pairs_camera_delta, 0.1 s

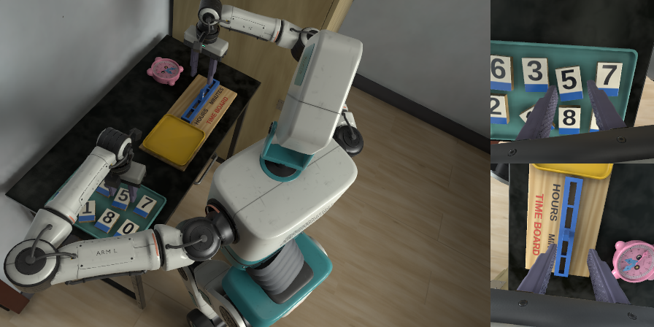R -145 -294 1274, -18 51 84, -89 -46 8, 50. L -349 87 1084, -19 51 84, 95 31 3, 49. Base. Camera 1072, 19 -51 -84

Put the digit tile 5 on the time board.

R: position x=+0 y=+0 z=+0 | L: position x=-3 y=+3 z=+2 rotation rx=+0.0 ry=+0.1 rz=+0.3 | base forward=+0 left=+0 turn_left=+0.0
